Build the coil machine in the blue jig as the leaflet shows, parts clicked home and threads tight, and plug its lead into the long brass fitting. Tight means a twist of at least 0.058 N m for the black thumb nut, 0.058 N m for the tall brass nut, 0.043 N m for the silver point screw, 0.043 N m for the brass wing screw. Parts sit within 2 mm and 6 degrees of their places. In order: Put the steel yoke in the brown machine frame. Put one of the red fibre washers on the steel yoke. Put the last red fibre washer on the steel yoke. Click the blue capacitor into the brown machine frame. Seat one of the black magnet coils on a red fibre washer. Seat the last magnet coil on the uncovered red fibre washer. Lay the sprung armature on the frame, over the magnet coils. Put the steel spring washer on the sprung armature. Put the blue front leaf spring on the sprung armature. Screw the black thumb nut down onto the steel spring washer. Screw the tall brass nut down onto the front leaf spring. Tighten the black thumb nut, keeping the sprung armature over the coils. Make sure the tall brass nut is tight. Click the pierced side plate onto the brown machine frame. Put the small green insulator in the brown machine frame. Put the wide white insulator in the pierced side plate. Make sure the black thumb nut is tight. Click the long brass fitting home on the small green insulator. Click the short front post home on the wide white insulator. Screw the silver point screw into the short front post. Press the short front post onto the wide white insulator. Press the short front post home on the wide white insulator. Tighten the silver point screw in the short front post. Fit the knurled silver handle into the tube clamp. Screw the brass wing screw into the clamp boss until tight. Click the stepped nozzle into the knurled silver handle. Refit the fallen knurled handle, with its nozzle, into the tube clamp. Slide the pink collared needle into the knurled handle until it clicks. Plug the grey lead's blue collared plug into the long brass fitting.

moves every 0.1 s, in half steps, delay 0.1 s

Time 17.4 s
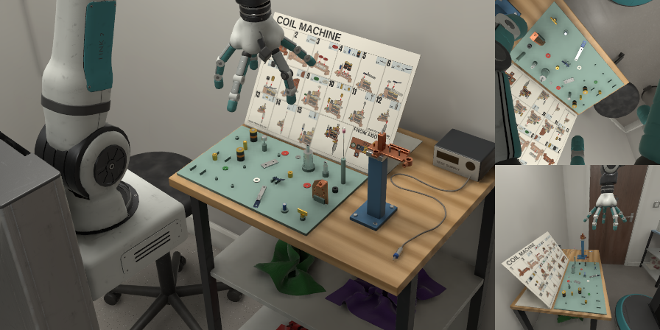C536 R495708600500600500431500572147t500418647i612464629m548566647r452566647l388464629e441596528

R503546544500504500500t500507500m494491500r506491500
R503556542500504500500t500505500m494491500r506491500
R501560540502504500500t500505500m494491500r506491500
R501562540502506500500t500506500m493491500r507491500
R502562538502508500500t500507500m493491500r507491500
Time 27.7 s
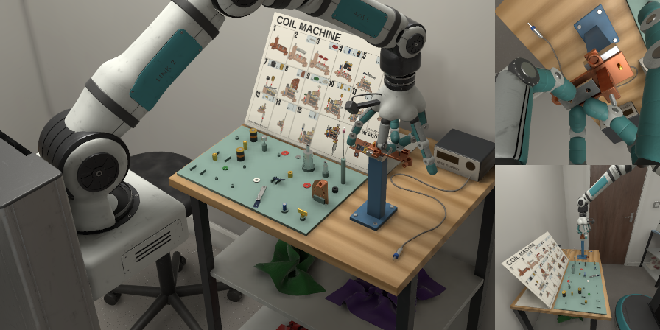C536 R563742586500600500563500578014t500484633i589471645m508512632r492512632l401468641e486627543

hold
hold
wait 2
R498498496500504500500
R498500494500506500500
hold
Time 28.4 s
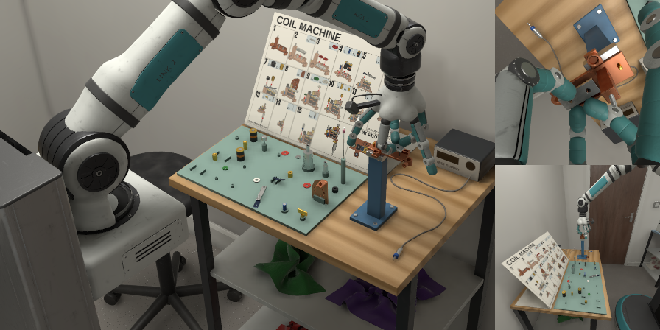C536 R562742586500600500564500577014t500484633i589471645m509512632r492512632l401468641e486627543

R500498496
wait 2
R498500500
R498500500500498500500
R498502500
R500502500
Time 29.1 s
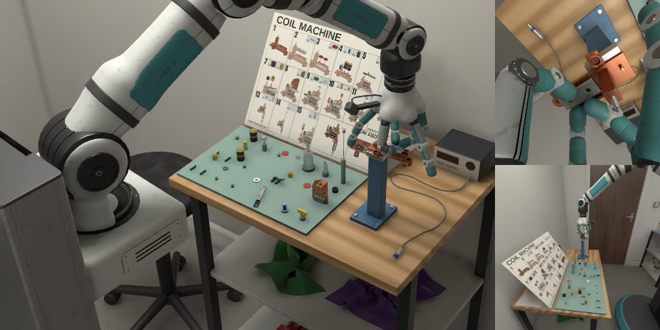C536 R562743586500600500564500577014t500484633i589471645m509512632r492512632l401468641e487627543

R500504498
R498502498
R498502498m502494498r497495499
hold
hold
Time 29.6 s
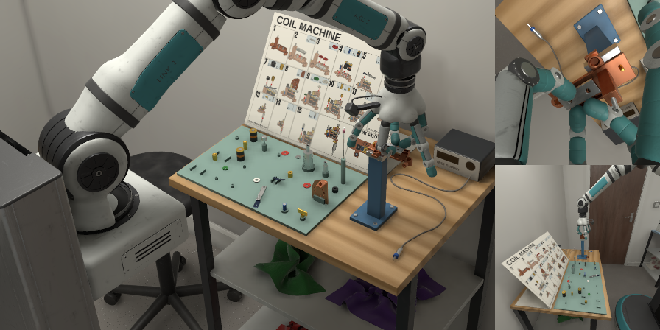C536 R562743586500600500564500577014t500484633i589471645m509512632r492512632l401468641e487627543

R498498498
R498496498
R498496498
R498496498t500507494m502495498r497496499
R498498498t500506495m501496498r497497499l501500500
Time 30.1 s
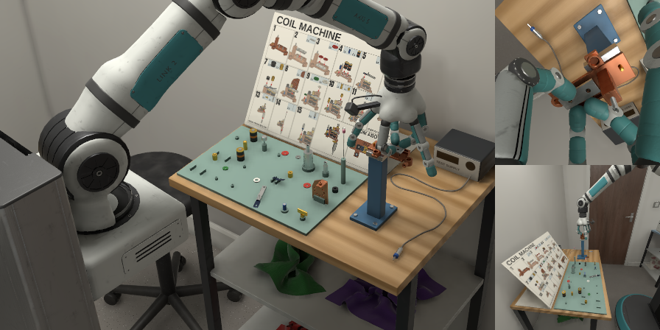C536 R562743586500600500564500577014t500484633i589471645m509512633r492512633l401468641e487627543

R498500498
R498502498t500507495l501500501
R498504498l504501502
hold
Rm500494497r498495498l501500500
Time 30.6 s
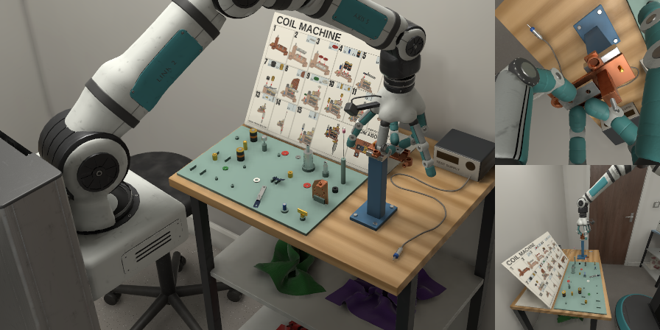C536 R562743586500600500564500577015t500484632i589471645m509512633r491512632l404469642e487627543

Rt500507495r499495498l502501501
Rt500508494m499493496r499494497l503501501
hold
R498498498l503501501
R500496498l502501501
R502494498
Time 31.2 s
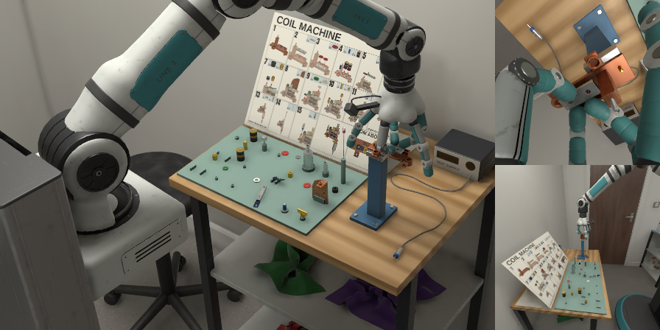C536 R562743586500600500564500577015t500484632i589471645m509512632r491512632l409470644e487627543

R502496496
hold
R500502496
R500502498
R498502498
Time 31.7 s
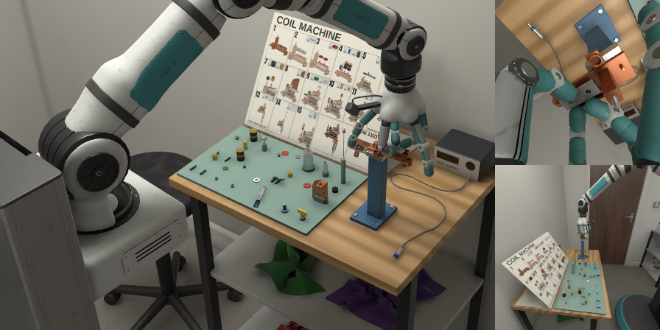C536 R563743586500600500564500577015t500484632i589471645m509512633r491512632l410471645e487627543

R498502498
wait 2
R498498498
R498496500
R498494500
R498496500
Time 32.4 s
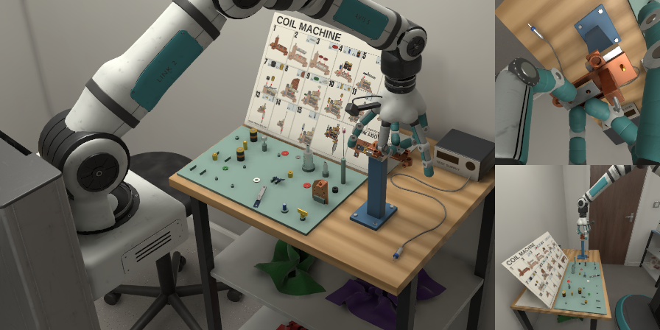C536 R563743586500600500564500577015t500484632i589471645m509512633r491512632l410471645e487627543

R498498500
R498502500
R500502498
R500502498
hold
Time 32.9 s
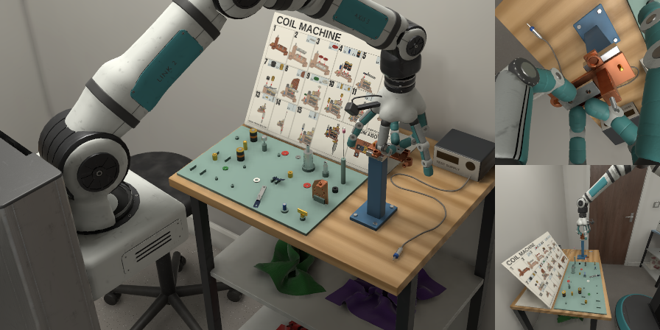C536 R563743586500600500564500577015t500484632i589471645m509512632r491512632l410471645e487628543

R498502498
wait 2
R498498498
R498496498
R498494496
R498496494
hold
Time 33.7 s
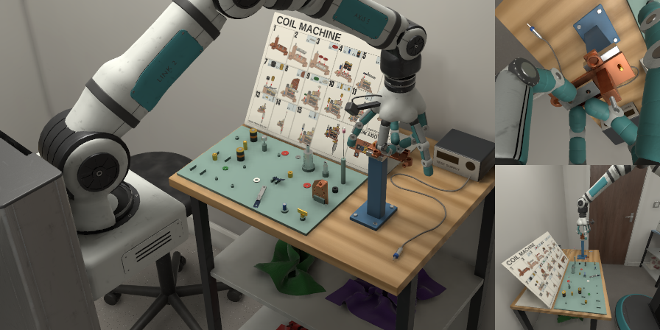C536 R562743586500600500564500577015t500484632i589471645m509512633r491512632l410471645e487627543

R498500498
R498502498
R498504498
hold
hold
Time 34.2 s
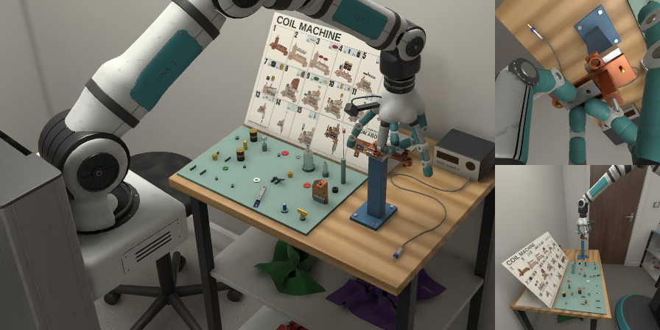C536 R562743586500600500564500577015t500484632i589471645m509512632r491512632l411471645e487627543

R500498498
R500494498
R500494500
R498496502t500507495r499495498
R498500502
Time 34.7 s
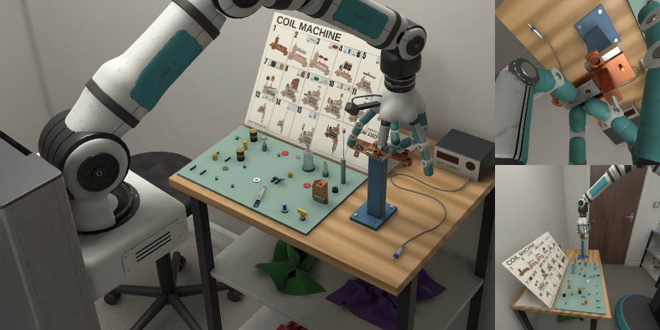C536 R562743586500600500564500577015t500484632i589471645m509512633r491512632l410471645e487627543

R500502500
R500502498m499494496r499496498l501500500
R498502498t500505496m500495497r498497499
hold
Rt500506496m499494497
Rt500507495m499493496r499496498
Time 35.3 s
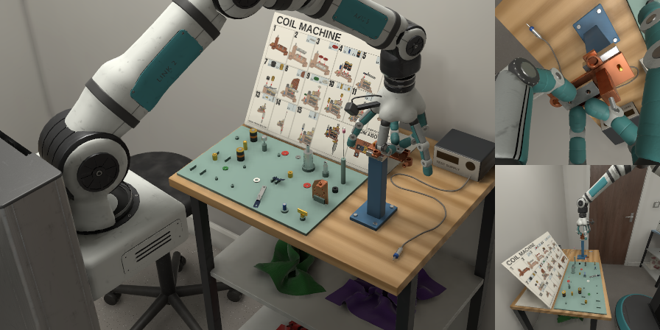C536 R562743587500600500564500577015t500484632i589471645m509512632r491512632l412471645e487627543

Rr500495498
hold
R498498498
R498496496
R500494494
R499496492
hold
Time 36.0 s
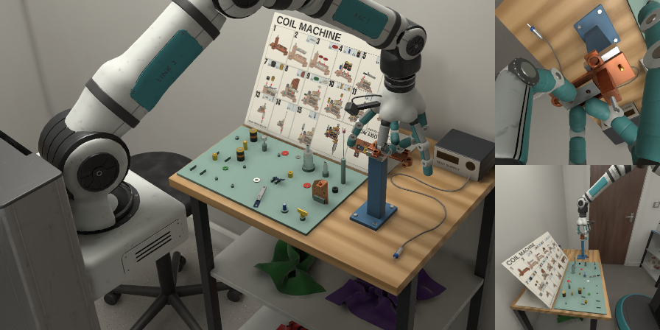C536 R562743586500600500564500577015t500484632i589471645m509512633r491512633l412471645e487627543

R498502498
R500502500
R500502498
hold
R498502498
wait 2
R498498498
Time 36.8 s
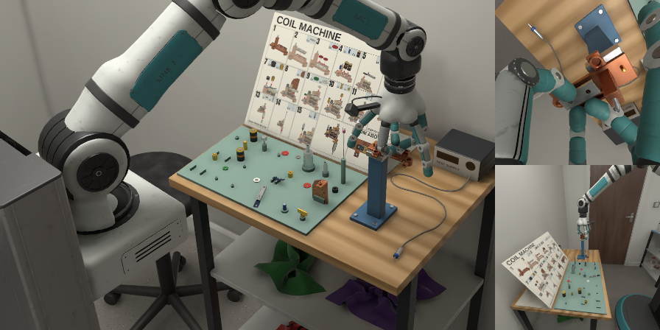C536 R562743586500600500564500577015t500484632i589471645m509512632r491512632l412471645e487627543

R500496498
R500494500
R500496500
R500498500
R500502500
